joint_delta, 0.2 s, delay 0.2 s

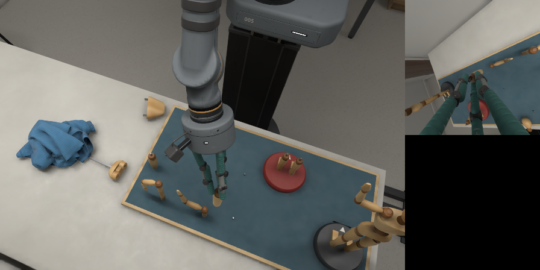R joints 57 -73 40 118 -73 -14 -98, 568 49 233, 34 30 -89, 31 -93 -20, 20. Torso joints 864. Base. Camera 798 92 891, -46 -17 -87, -37 93 1

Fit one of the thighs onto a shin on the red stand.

R500373419587515492485480
